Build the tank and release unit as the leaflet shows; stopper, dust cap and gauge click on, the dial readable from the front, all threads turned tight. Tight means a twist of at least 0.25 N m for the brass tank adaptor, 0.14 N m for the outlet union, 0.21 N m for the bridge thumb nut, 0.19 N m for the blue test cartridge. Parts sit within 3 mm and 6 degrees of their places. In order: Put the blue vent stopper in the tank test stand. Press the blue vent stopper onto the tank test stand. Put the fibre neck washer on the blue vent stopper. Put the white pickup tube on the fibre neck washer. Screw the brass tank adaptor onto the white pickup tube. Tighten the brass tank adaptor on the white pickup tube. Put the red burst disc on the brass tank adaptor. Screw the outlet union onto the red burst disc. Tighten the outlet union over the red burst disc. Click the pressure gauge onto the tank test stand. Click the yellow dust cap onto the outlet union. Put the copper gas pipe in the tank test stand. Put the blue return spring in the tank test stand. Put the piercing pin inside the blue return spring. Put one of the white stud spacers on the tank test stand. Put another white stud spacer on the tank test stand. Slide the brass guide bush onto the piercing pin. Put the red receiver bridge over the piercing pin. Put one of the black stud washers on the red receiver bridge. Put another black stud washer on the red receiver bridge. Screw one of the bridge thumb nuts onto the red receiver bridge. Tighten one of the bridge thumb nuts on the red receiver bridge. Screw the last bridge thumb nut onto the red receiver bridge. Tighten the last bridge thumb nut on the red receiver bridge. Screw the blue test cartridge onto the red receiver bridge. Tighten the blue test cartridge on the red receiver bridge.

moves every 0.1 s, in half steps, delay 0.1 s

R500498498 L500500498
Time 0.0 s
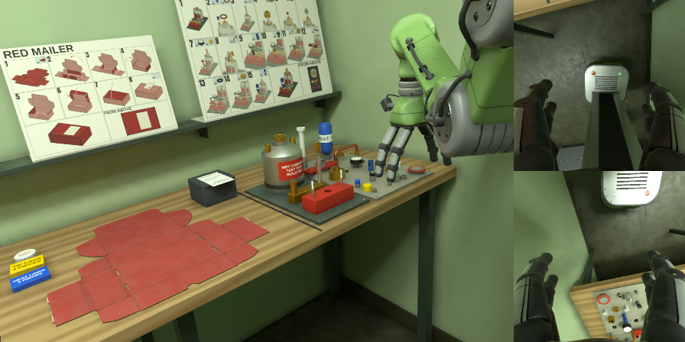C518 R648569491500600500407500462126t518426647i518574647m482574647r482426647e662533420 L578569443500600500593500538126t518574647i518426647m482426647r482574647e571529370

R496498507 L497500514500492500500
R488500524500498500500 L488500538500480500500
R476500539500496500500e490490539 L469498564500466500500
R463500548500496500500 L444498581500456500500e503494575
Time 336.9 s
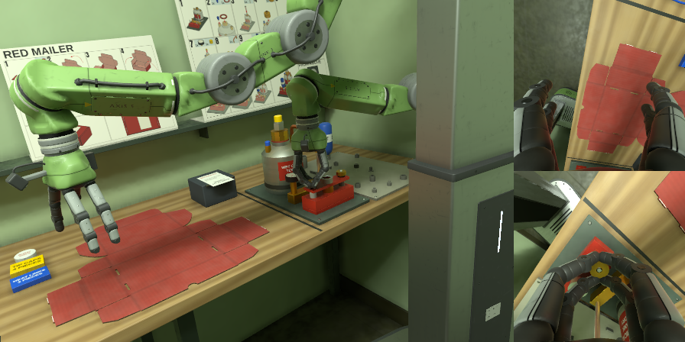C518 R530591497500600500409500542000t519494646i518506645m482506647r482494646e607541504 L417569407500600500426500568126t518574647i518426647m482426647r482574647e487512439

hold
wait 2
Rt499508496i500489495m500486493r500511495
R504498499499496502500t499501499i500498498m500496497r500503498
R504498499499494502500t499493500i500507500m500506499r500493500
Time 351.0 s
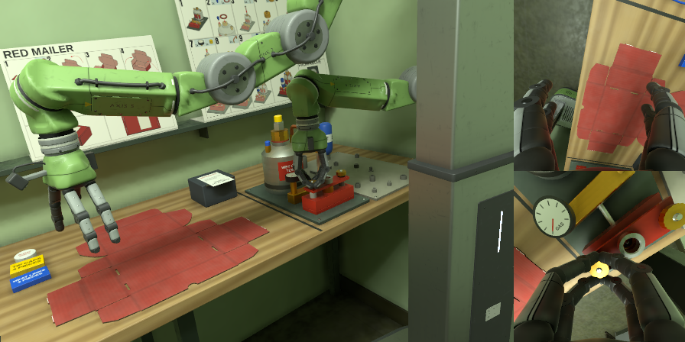C518 R531592497500600499597500475000t519494646i518506645m482506647r482495646e607537504 L417569407500600500426500568126t518574647i518426647m482426647r482574647e487512439

R502498499500622500500
R504498499500622500500
R504498499500622500500
R502498499500622500500
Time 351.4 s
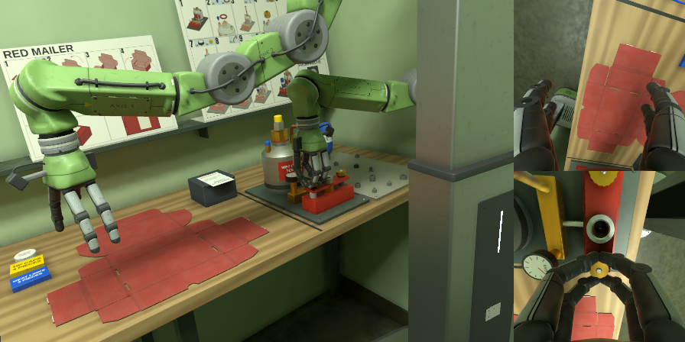C518 R530592497499600500544500410000t519494646i518505645m482506647r482495646e608539504 L417569407500600500426500568126t518574647i518426647m482426647r482574647e487512439

R504498499500622500500
R504498499500622500500
R504498499498620499500
R504498499498622499500
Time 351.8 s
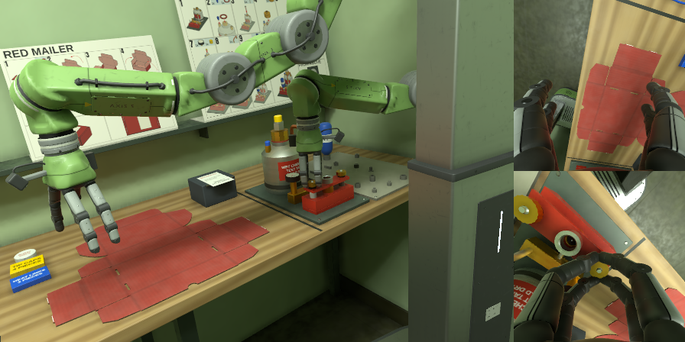C518 R530592497499600500461500408000t519494646i518505645m482506647r482495646e607540504 L417569407500600500426500568126t518574647i518426647m482426647r482574647e487512439

R504498499498622499500
R504498499500622500500
R504498499500622500500
R504498499500622500500
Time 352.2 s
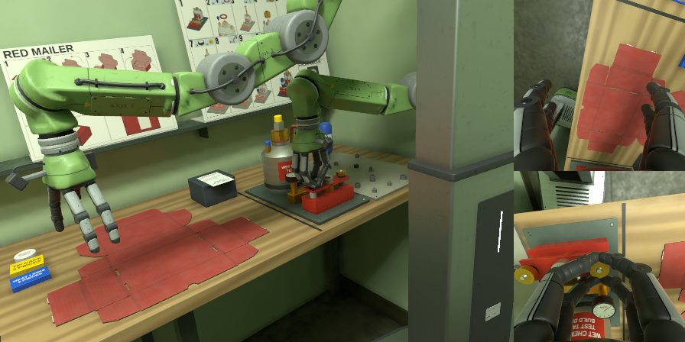C518 R530592497499600500405499470000t519494646i518506645m482506647r482495646e607541504 L417569407500600500426500568126t518574647i518426647m482426647r482574647e487512439

R502498499498620499500
R502498499498614499500
R504498499500574500500
R504498499500530500500
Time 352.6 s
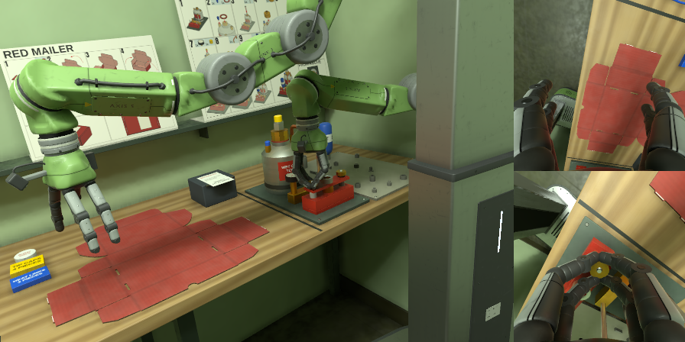C518 R530592497500600500412500548000t519494646i518506645m482506647r482495646e607542504 L417569407500600500426500568126t518574647i518426647m482426647r482574647e487512439

hold
hold
R502498499500496500500m500484492
Rt500504498i500493497m500490495r500508496
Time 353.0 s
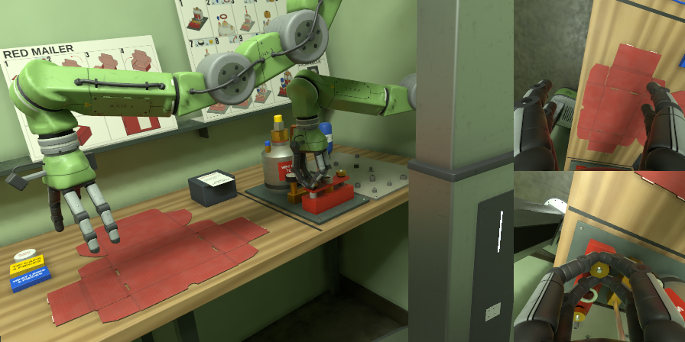C518 R530592497500600500415500553000t519494646i518506645m482506647r482495646e607542504 L417569407500600500426500568126t518574647i518426647m482426647r482574647e487512439

R504498499500494500500t500496500i500503499m500501498r500497499
R504498499500486500500t499491501i500509501m500509500r500490501
R502498499500448500500t499491501i500510501m500509500r500489501
R502498499499408502500t500493501i500510502m500509501r500490502
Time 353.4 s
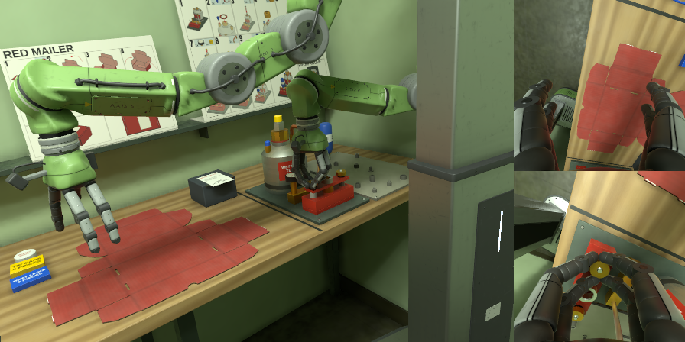C518 R531592497500600500411500546007t518488646i518511646m482511646r482489646e607541504 L417569407500600500426500568126t518574647i518426647m482426647r482574647e487512439

R502500499499384502500t500498500i500505500m500504500r500496500
R502498501500378500500i500501500m500501500r500499500
R502498501500378500500i500499500
R502498501500378500500
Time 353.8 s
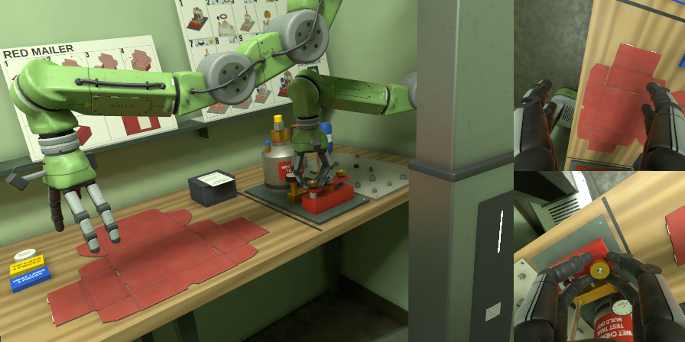C518 R531592496500600500406500467017t518484647i518517647m482517647r482483647e607541504 L417569407500600500426500568126t518574647i518426647m482426647r482574647e487512439

R502500501502378501500
R502500501502378501500
R502500501500378500500
R502498501500378500500
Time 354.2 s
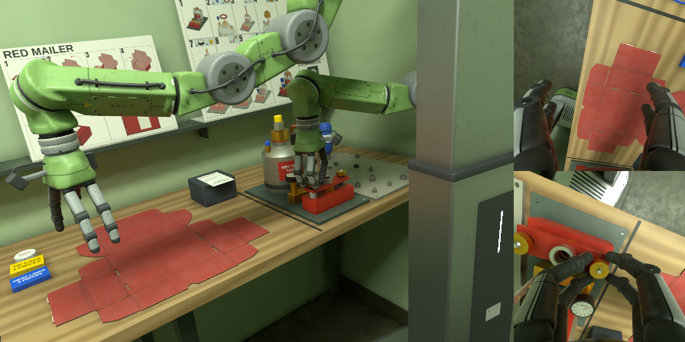C518 R530592496500600500464500407016t518484646i518516647m482516647r482483647e607540504 L417569407500600500426500568126t518574647i518426647m482426647r482574647e487512439

R504500501500378500500
R502498499500378500500
R502498501500380500500
R502500501500378500500
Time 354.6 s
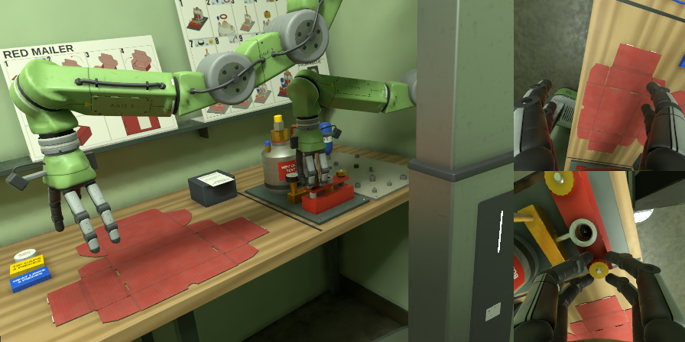C518 R531592496500600500547500412016t518484646i518516647m482516647r482483647e607538504 L417569407500600500426500568126t518574647i518426647m482426647r482574647e487512439

R502500501499378502500
R502498499499378502500
R502498499500378500500
R502500501502378501500
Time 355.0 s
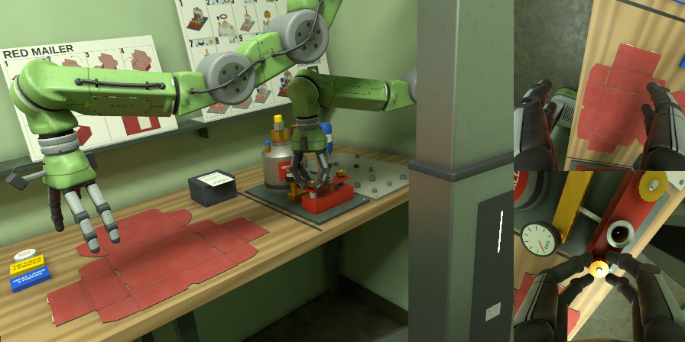C518 R531592496500600499598500478016t518484646i518516647m482516647r482483647e607537504 L417569407500600500426500568126t518574647i518426647m482426647r482574647e487512439

R502500501501378502500
R504500501499378502500
R502498499500378500500
R502498501500378500500
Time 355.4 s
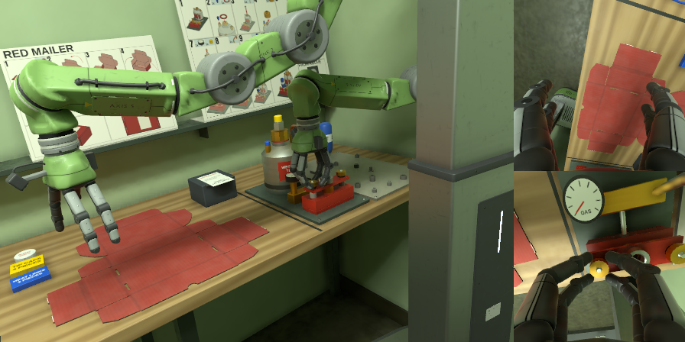C518 R531592497500600500580501561016t518484646i518516647m482516647r482483647e608535504 L417569407500600500426500568126t518574647i518426647m482426647r482574647e487512439

R502498501500380500500
R502498501500380500500
R502498501500378500500
R502500501499378502500
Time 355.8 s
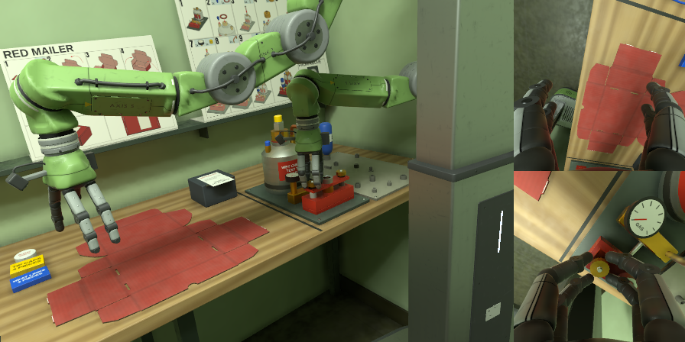C518 R531592497500600500507500600016t518484646i518516647m482516647r482483647e608533504 L417569407500600500426500568126t518574647i518426647m482426647r482574647e487512439

R502500499499378502500
R502500499500386500500
R504500501500426500500
R502498501500470500500
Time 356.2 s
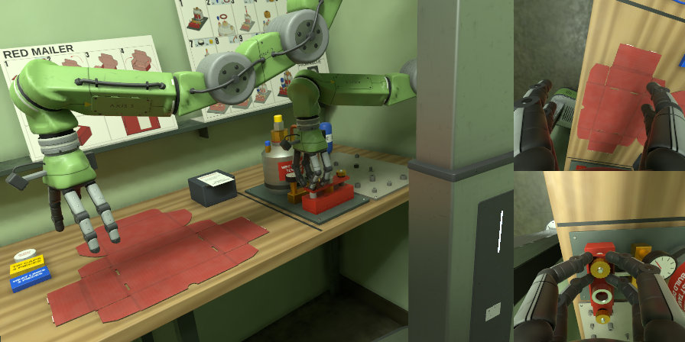C518 R531592496500600500432500573016t518484646i518516647m482516647r482483647e608531504 L417569407500600500426500568126t518574647i518426647m482426647r482574647e487512439

hold
hold
R502500501500502500500t500503500i500497500m500497500r500503500
R502500501500504500500t500505500i500495500m500495500r500505500
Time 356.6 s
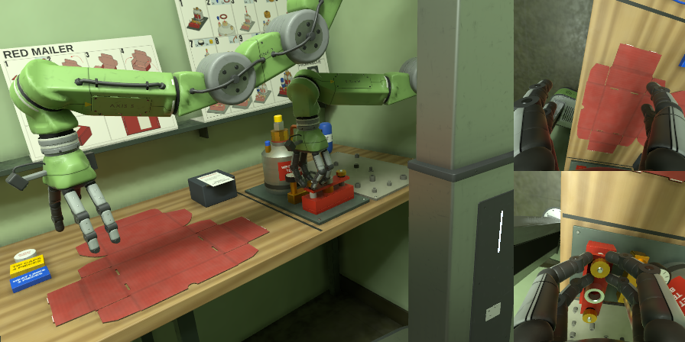C518 R531592496500600500428500569016t518484646i518516647m482516647r482484647e608531504 L417569407500600500426500568126t518574647i518426647m482426647r482574647e487512439

Ri500495500m500495500r500505500
R502498501500504500500t500505500i500495500m500495500r500505500
R502498501499504502500t500505500i500495500m500495500r500505500
R502498499499504502500t500505500i500494500m500495500r500505500
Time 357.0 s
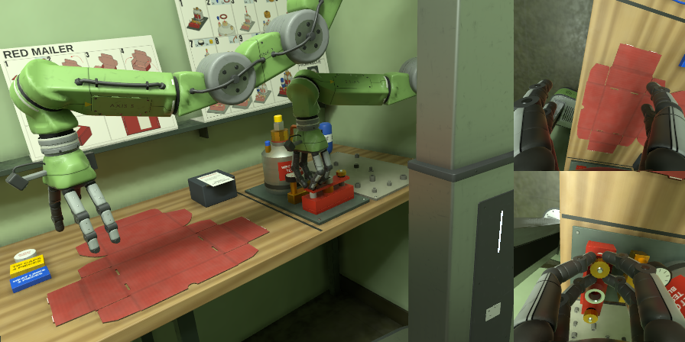C518 R531592497500600500429500571005t518490647i518511647m482511647r482489647e608531504 L417569407500600500426500568126t518574647i518426647m482426647r482574647e487512439

R502500499500504500500t500505500i500499500m500494500r500506500
R502500499500512500500t500502499i500495498m500495498r500504498
R502500501500550500500t500505497i500490495m500490495r500509495
R502500501500592500500t500506496i500488494m500489494r500510494
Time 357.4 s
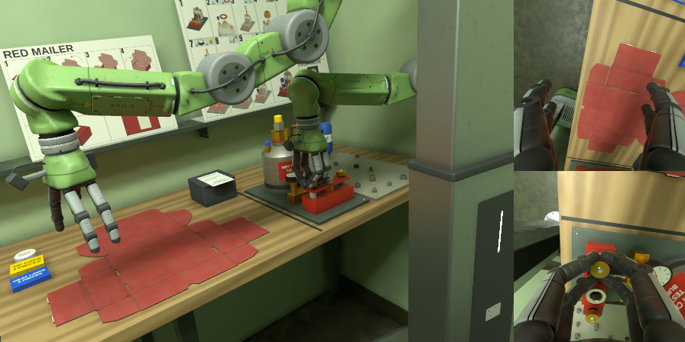C518 R531592496500600500435500576000t519493647i518509647m482509647r482493647e608532504 L417569407500600500426500568126t518574647i518426647m482426647r482574647e487512439

R502498501500616500500m500489494
R504498499500622500500t500507496i500488494m500488494r500510495
R504498499500622500500t500508496i500487494m500486493r500512494
R502498499500622500500t499509496i500486493r500513494
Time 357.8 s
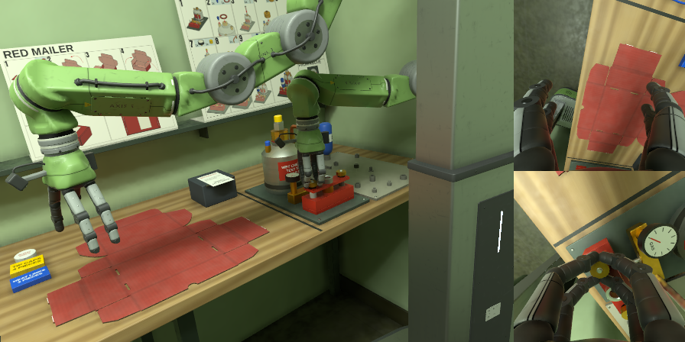C518 R530592497500600500510500600000t519494646i518506646m482507646r482494645e608534504 L417569407500600500426500568126t518574647i518426647m482426647r482574647e487512439

R502496499500622500500
R504496499500622500500i500487494
R504498499500620500500
R502498499500620500500
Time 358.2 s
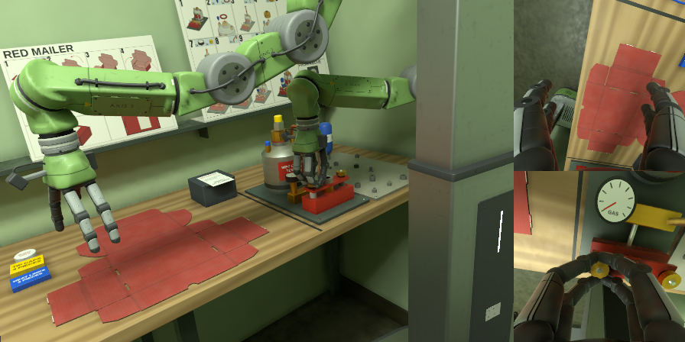C518 R530592497500600500582500557000t519494646i518505646m482507646r482495645e608536504 L417569407500600500426500568126t518574647i518426647m482426647r482574647e487512439

R502496499500622500500
R502496499500622500500
R502498499500622500500
R502498499500622500500
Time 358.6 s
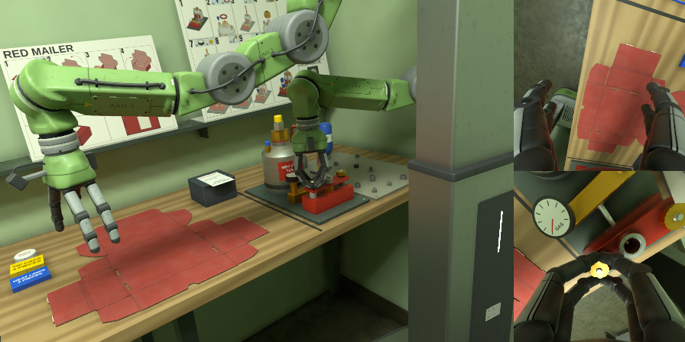C518 R530592497500600500597500476000t519494646i518505646m482507646r482495645e608537504 L417569407500600500426500568126t518574647i518426647m482426647r482574647e487512439

R502496499500622500500
R504498499500622500500
R504498499500622500500
R504498499500622500500
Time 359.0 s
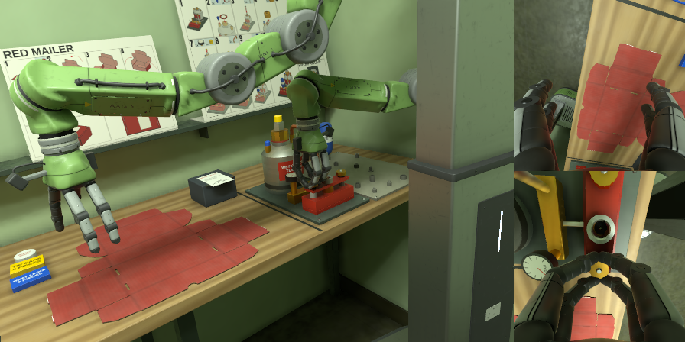C518 R530592497500600500544500410000t519494646i518505646m482507646r482495645e607539504 L417569407500600500426500568126t518574647i518426647m482426647r482574647e487512439

R504498499500620500500
R504498499500620500500
R504498499498622499500
R504498499498622499500
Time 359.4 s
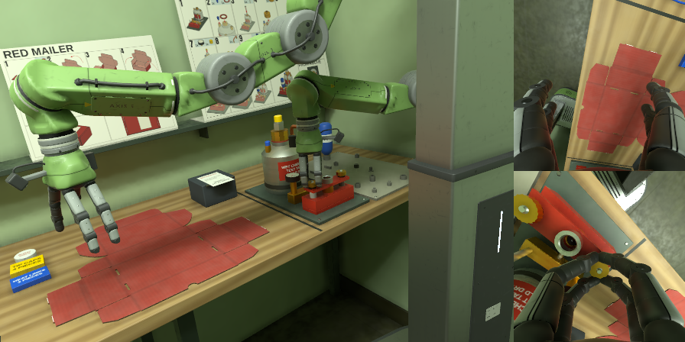C518 R530592497500600500461500408000t519494646i518505646m482507646r482495645e607540504 L417569407500600500426500568126t518574647i518426647m482426647r482574647e487512439

R502496499500622500500
R502498499500622500500
R504498499500622500500
R504496499500622500500
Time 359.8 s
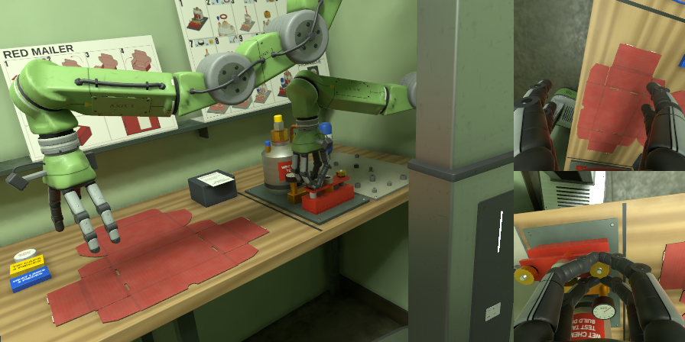C518 R530592497500600500405500470000t519494646i518505646m482507646r482495645e607541504 L417569407500600500426500568126t518574647i518426647m482426647r482574647e487512439

R502498499500622500500
R502498499500614500500
R502496499500574500500
hold
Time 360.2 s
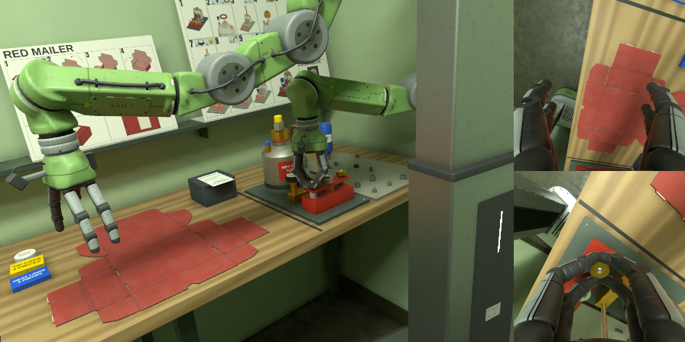C518 R531592497500600500412500548000t519494646i518505646m482507646r482495645e607542504 L417569407500600500426500568126t518574647i518426647m482426647r482574647e487512439

Rt500507497i500489495m500488495r500510496
Rt500506498i500491496m500490496r500507497
Ri500492496m500491496
Rt499500499i500498498m500497498r500501498
R502498499499496502500t499490500i500510500m500508500r500490500
Rt499483500i500517500m500516500r500482501
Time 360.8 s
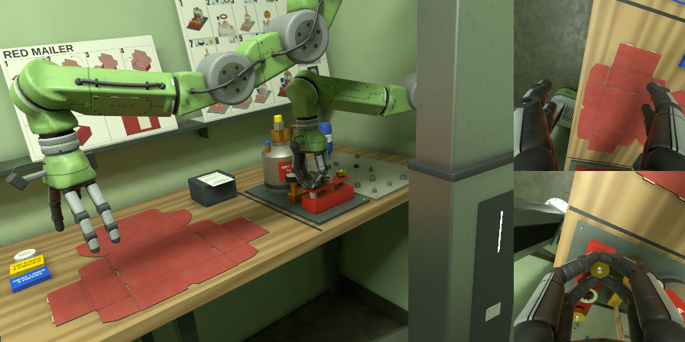C518 R531592497500600500415500552000t519493646i518506646m482508646r482494645e607542504 L417569407500600500426500568126t518574647i518426647m482426647r482574647e487512439

R502496499500488500500t500483501i500518501m500517501r500481502
R504494499502448501500t500491500i500513501r500487501
R502492501502406501500i500505500m500505500r500495500
R502492501500384500500i500501500m500501500r500499500
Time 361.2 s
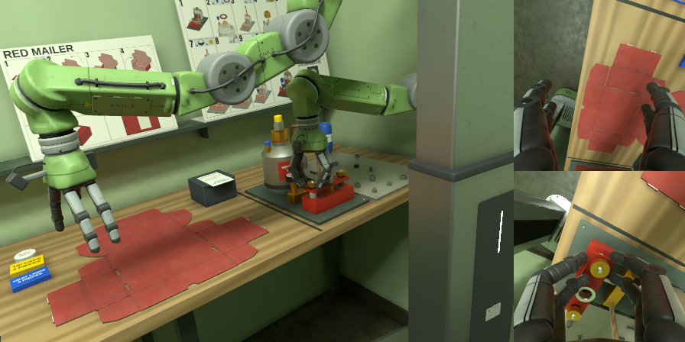C518 R531591496499600500405499530033t518475646i518525646m482524647r482475647e607541504 L417569407500600500426500568126t518574647i518426647m482426647r482574647e487512439

R502492501500380500500
R504496501500378500500
R504498501500378500500
R502500501500378500500
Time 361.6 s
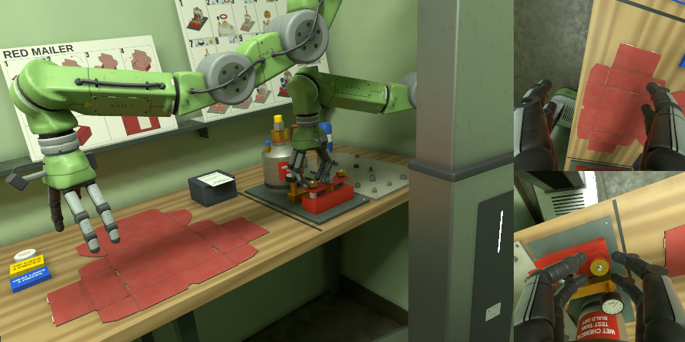C518 R531590497500600500415500448033t518475646i518525646m482525647r482475647e607540504 L417569407500600500426500568126t518574647i518426647m482426647r482574647e487512439

R502498501502378501500
R502498501502378501500
R502500499500378500500
R502500499500378500500
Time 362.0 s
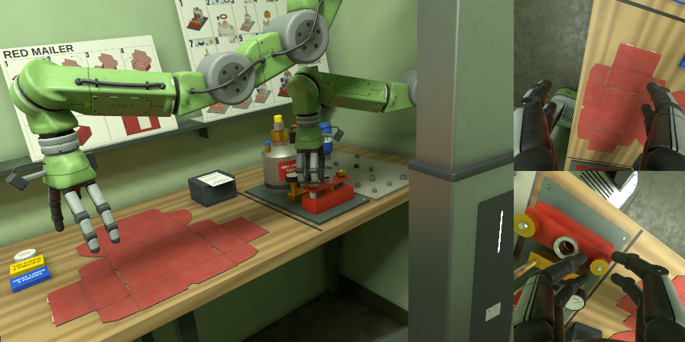C518 R531590497500600500485500401033t518475646i518525646m482525647r482475647e607539504 L417569407500600500426500568126t518574647i518426647m482426647r482574647e487512439

R502498499500378500500
R499498496500380500500
R496500491500380500500
R498502487499378502500
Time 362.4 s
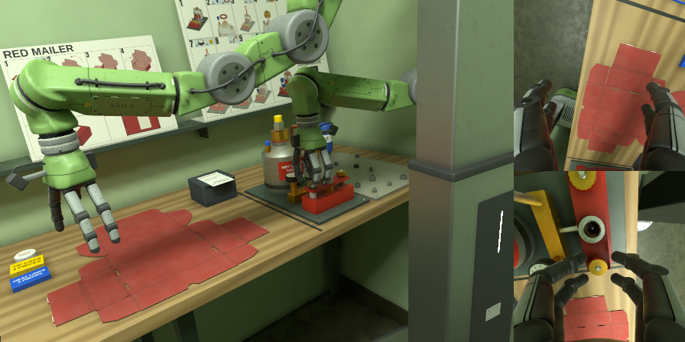C518 R530590496500600500565500424033t518475646i518525646m482525647r482475647e607537504 L417569407500600500426500568126t518574647i518426647m482426647r482574647e487512439

R503504484499378502500
R509506484500378500500
R515508486502386501500
R510504493499426502500
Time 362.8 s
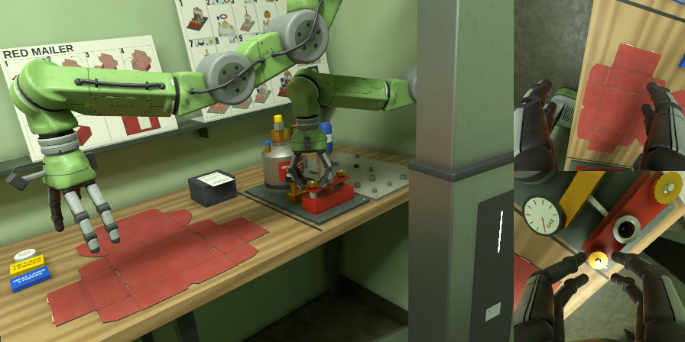C518 R531591493500600500600500500033t518475646i518525646m482525647r482475647e608536503 L417569407500600500426500568126t518574647i518426647m482426647r482574647e487512439

R507502498
R502498501500496500500
hold
hold
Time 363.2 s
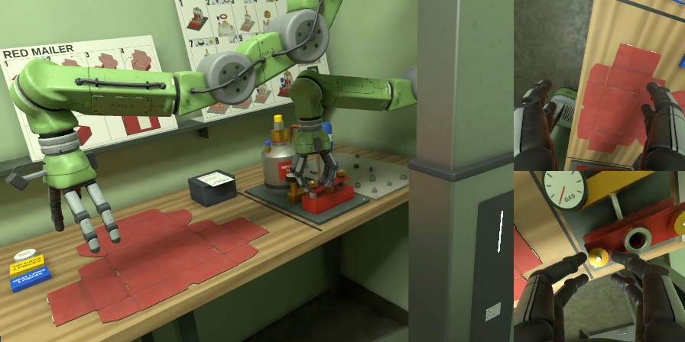C518 R532592492500600500598500522033t518475646i518525646m482525647r482475647e608536503 L417569407500600500426500568126t518574647i518426647m482426647r482574647e487512439

Rt500502500i500498500m500497500r500503500
Rt500507500i500492500m500492500r500508500
Rt500511500i500489500m500488500r500512500
R502500501500502500500t500511500i500489500m500489500r500512500
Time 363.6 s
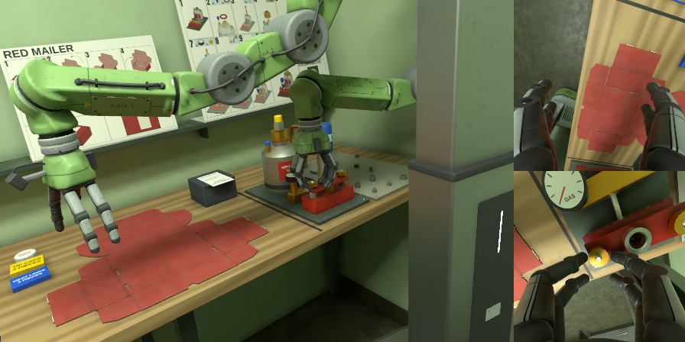C518 R532592492500600500598500522025t518479647i518520646m482520647r482480647e608536503 L417569407500600500426500568126t518574647i518426647m482426647r482574647e487512439

R502500501500504500500t500506498i500491497m500492497r500508497
Rt500518491i500472486m500477487r500523487
R504502499500502500500t500530482i500457472m500465475r500534475
R504500499499502502500t500533480i500456469m500469476r500531476
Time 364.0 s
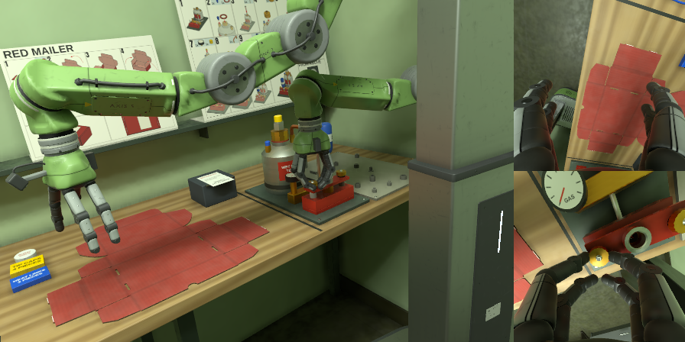C518 R531592492500600500598500520021t518481647i518518646m482505642r482495642e608536503 L417569407500600500426500568126t518574647i518426647m482426647r482574647e487512439

R504500501500504500500t500536479i500454468m500467476r500533476
Ri500454469m500468477r500532477
R504498499500502500500
R504498499500502500500
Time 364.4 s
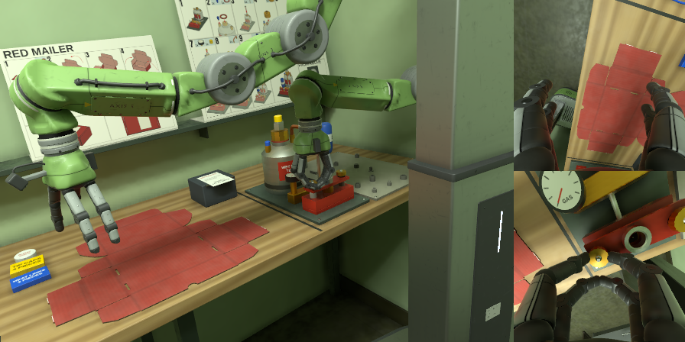C518 R531592492500600500598500518020t518482646i518517646m482505641r482495641e608536503 L417569407500600500426500568126t518574647i518426647m482426647r482574647e487512439

R502498501500508500500
R498498499500534500500
R494498498500562500500
R492498500500576500500
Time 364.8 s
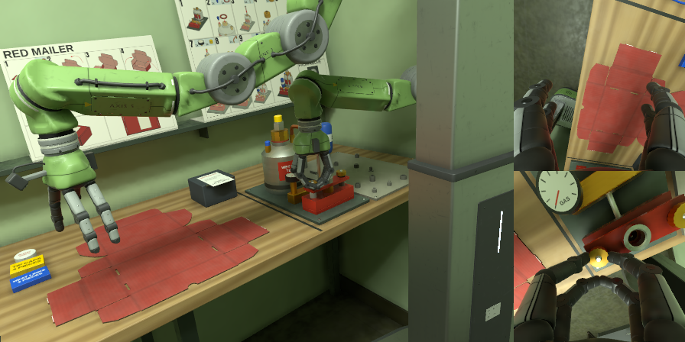C518 R531592492500600500600500503020t518482646i518517646m482505641r482495641e607537503 L417569407500600500426500568126t518574647i518426647m482426647r482574647e487512439

R493498502500580500500
R493498504500580500500
R494498505500582500500
R494498507500582500500
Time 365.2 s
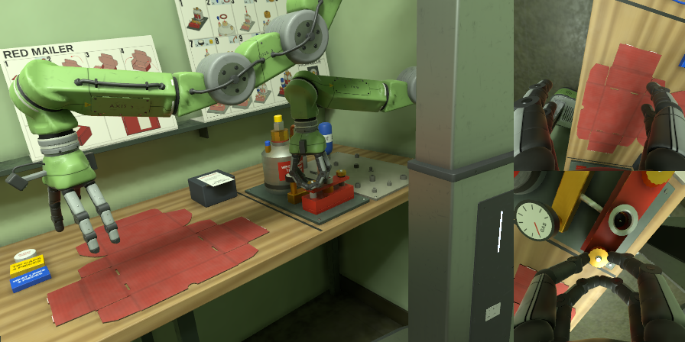C518 R528592493500600500587500450020t518482646i518517646m482505641r482495641e605537503 L417569407500600500426500568126t518574647i518426647m482426647r482574647e487512439

R496498507500574500500
R498498506500562500500
R500498506500554500500
R501498504500550500500
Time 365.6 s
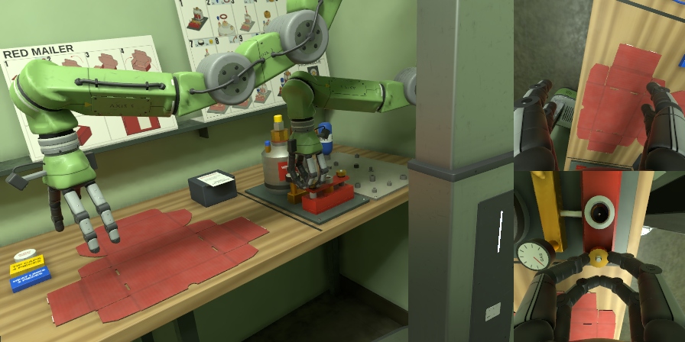C518 R527592494500600500554500416020t517482646i518517646m482505641r482495641e604537503 L417569407500600500426500568126t518574647i518426647m482426647r482574647e488512439

R501498504500550500500
R501498504500550500500
R503498505500550500500
R503498505500550500500
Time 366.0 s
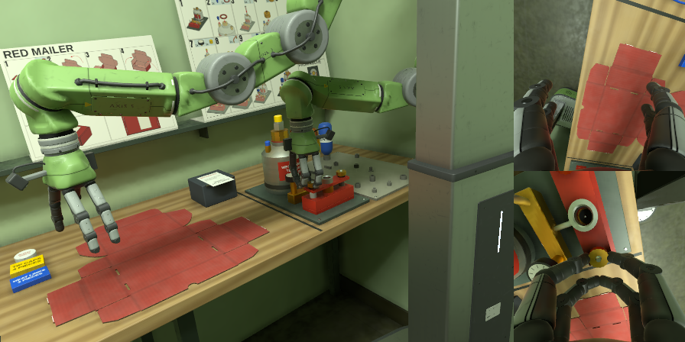C518 R526592496500600500523500403020t517482646i518517646m482505641r482495641e603538503 L417569407500600500426500568126t518574647i518426647m482426647r482574647e487512439

R503498505500550500500
R503498505498550499500
R503498505498542499500
R503498503500532500500
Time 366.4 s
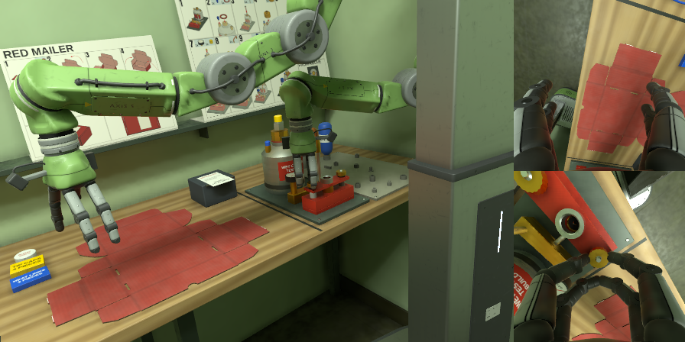C518 R526592497500600500490500401020t516482646i518517646m482505641r482495641e603538504 L417569407500600500426500568126t518574647i518426647m482426647r482574647e487512439

R504498501500524500500t503535480i499454469
R504498501499520502500i499454469
R504498501499518502500i498454469
R504498501500518500500i498454469
